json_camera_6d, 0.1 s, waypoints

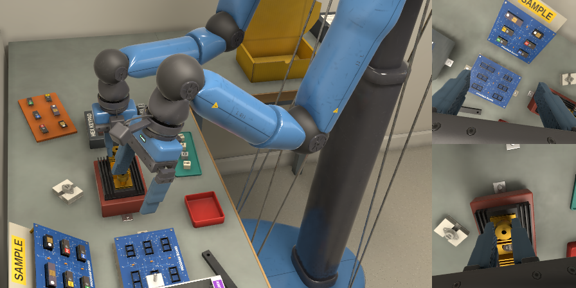R -236 11 1243, -7 78 62, 95 -14 28, 24. L -142 75 915, -39 79 47, -57 -61 55, 94. Base. Camera 895, 8 -78 -62
{"right": {"position": [-0.236, 0.011, 1.243], "rotation": [-0.303, -0.608, 0.734, 0.950, -0.135, 0.280], "gripper": 0.024}, "left": {"position": [-0.142, 0.075, 0.915], "rotation": [-0.723, 0.049, -0.689, -0.569, -0.607, 0.555], "gripper": 0.094}, "base": [0.000, 0.000, 0.000]}

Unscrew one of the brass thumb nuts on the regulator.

{"right": {"position": [-0.236, 0.011, 1.243], "rotation": [-0.949, -0.246, 0.195, 0.305, -0.575, 0.759], "gripper": 0.012}, "left": {"position": [-0.142, 0.075, 0.915], "rotation": [-0.723, 0.049, -0.689, -0.569, -0.607, 0.555], "gripper": 0.094}, "base": [0.000, 0.000, 0.000]}
